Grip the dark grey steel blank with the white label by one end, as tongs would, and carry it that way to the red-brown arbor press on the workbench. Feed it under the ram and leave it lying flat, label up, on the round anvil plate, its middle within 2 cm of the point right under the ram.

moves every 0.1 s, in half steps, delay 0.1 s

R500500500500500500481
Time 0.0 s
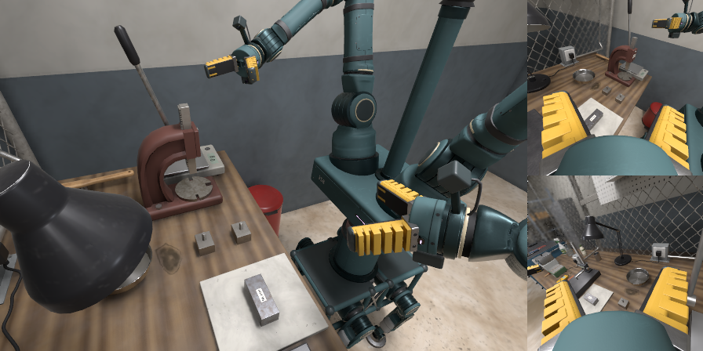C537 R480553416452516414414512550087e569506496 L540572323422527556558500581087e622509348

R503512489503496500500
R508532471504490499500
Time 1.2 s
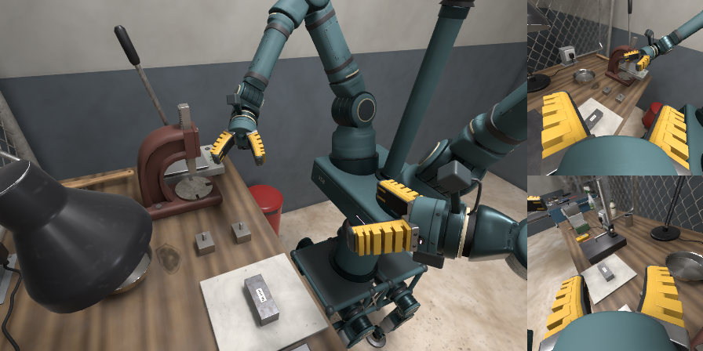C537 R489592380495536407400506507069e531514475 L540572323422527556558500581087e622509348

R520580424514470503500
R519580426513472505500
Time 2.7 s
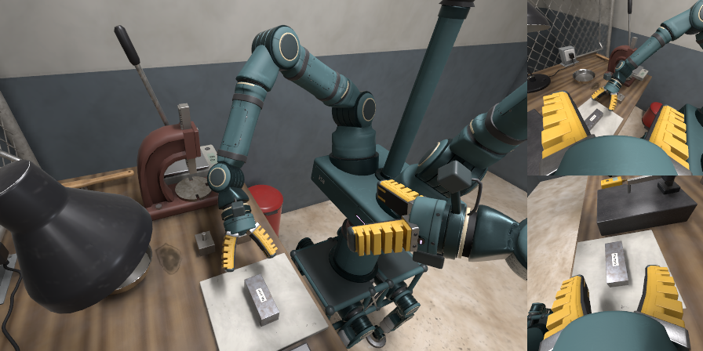C537 R498631344533556424408500460069e509542432 L540572323422527556558500581087e622509348

R509528478499498501500
R514538471
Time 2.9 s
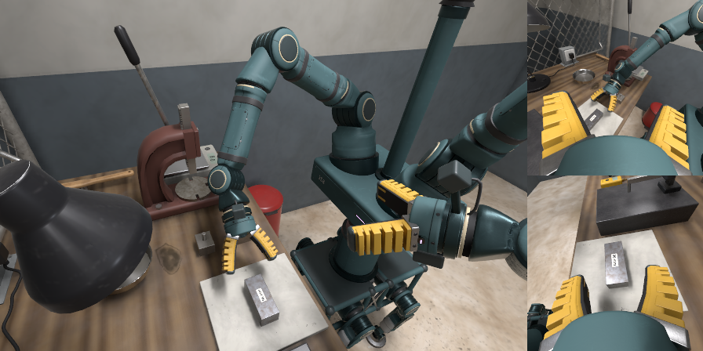C537 R499633342534556424409500460069e509543432 L540572324422527556558500581087e622509348

R512538472
R514536474
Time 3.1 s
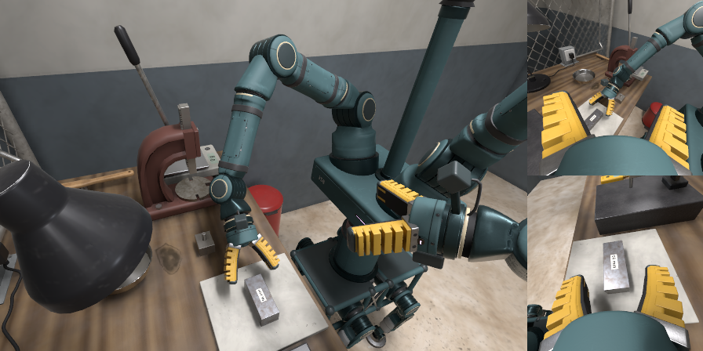C537 R500637339534556424409500459069e507547429 L540572323422527556558500581087e622509348

R512530478
R505518485
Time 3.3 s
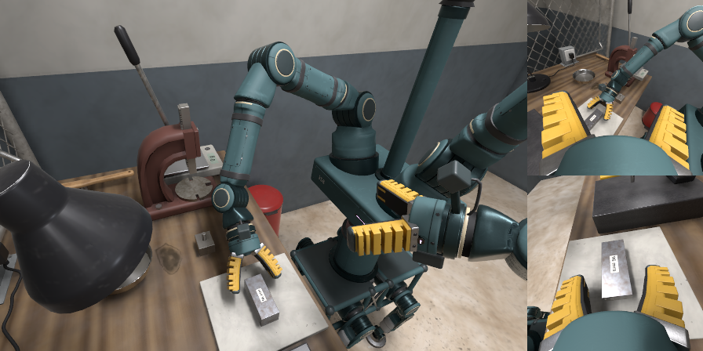C537 R501641336534556424409500459069e507550427 L540572323422527556558500581087e622509348

R502508493
hold
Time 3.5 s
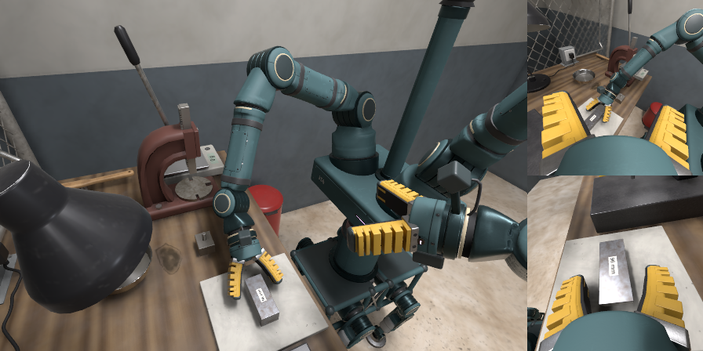C537 R502642335534556424409500459069e506552425 L540572323422527556558500581087e622509348

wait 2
R500500500500500500460
R500500500500500500460
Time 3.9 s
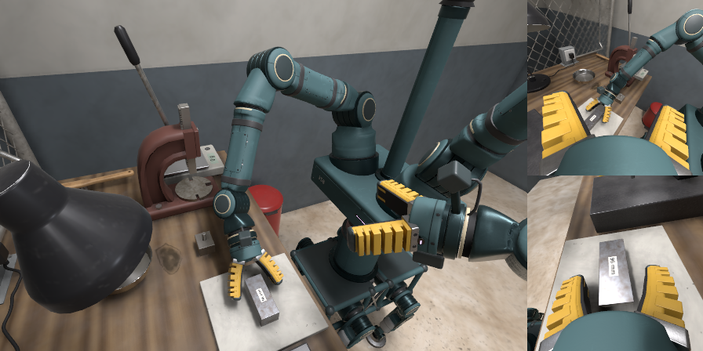C537 R502642335534556424409500459069e506553425 L540572323422527556558500581087e622509348

R500500500500500500460
hold
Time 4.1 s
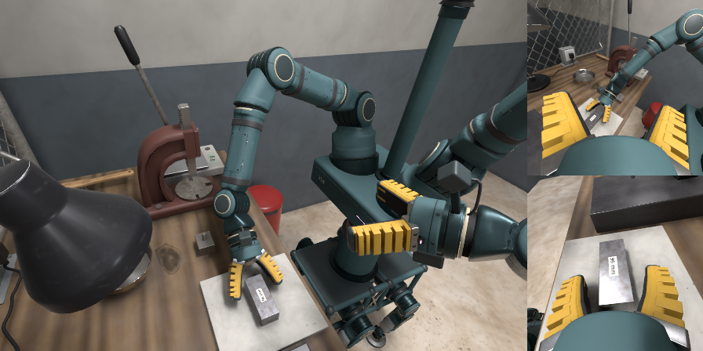C537 R502642335534556424409500459065e506553425 L540572323422527556558500581087e622509348

R500500500500500500460
R500500500500500500463
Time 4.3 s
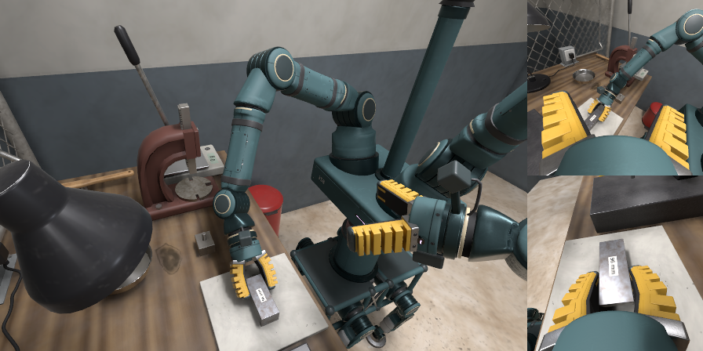C537 R502642335534556424409500459039e506553425 L540572323422527556558500581087e622509348

hold
hold
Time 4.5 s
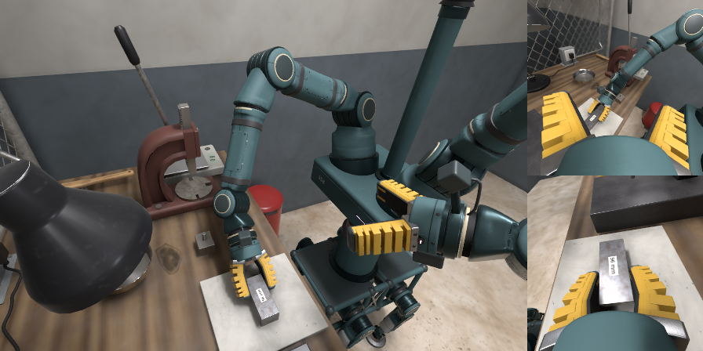C537 R502642335534556424409500459038e506553425 L540572323422527556558500581087e622509348

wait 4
R501496499
R501490499
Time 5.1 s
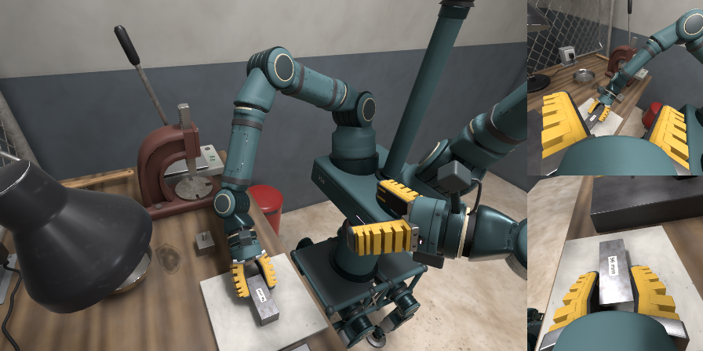C537 R502642335534556424409499459038e506553425 L540572323422527556558500581087e622509348

R501478499
R500464500
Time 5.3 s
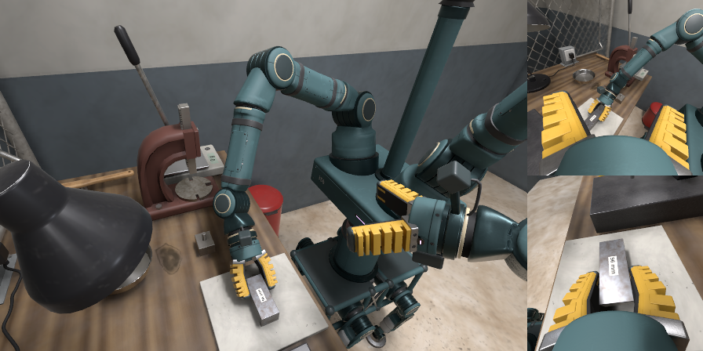C537 R502642335534556425409500459038e507552425 L540572323422527556558500581087e622509348

R499452501
R500442503
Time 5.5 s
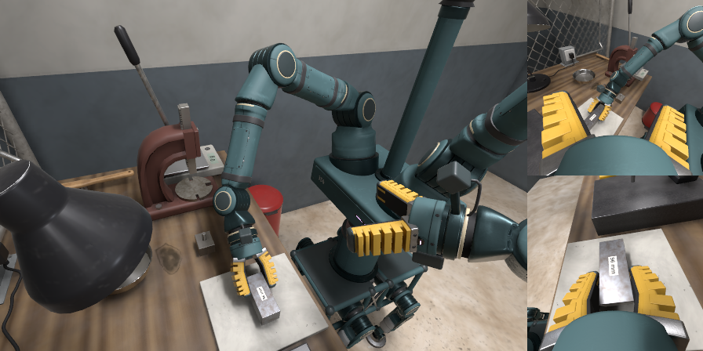C537 R502639335534557425409500459038e508550425 L540572323422527556558500581087e622509348

R501444501
R500452500
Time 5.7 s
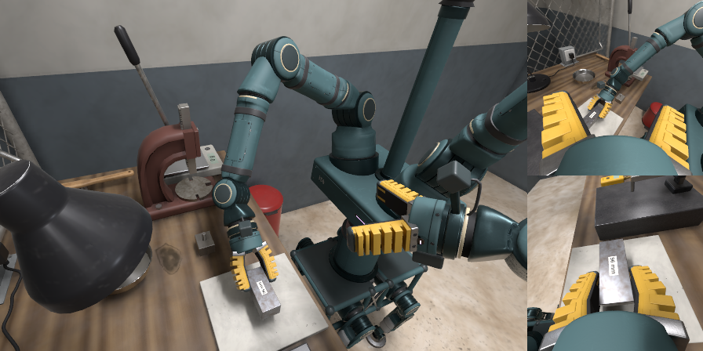C537 R502634335534557425409500459038e510546426 L540572323422527556558500581087e622509348

R500472500
R499488501
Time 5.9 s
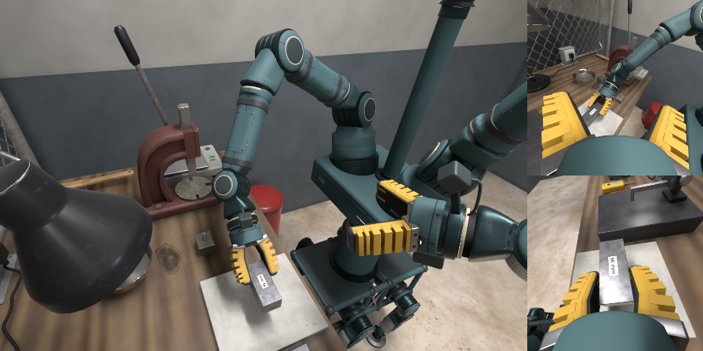C537 R502629335534557425409500459038e511543427 L540572323422527556558500581087e622509348

hold
hold
